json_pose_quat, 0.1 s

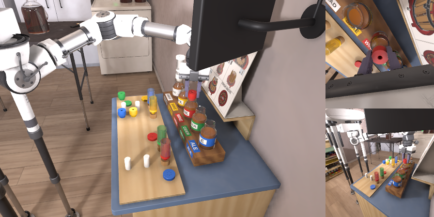R 818 121 157, 1 -1 -100, 98 -18 1, 33. Base. Camera 674 -652 606, 3 83 -56, 100 -3 1
{"arm": {"position": [0.818, 0.121, 0.157], "rotation": [0.004, 0.767, 0.641, 0.000], "gripper": 0.033}, "base": [0.000, 0.000, 0.000]}

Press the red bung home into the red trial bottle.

{"arm": {"gripper": 0.026}}
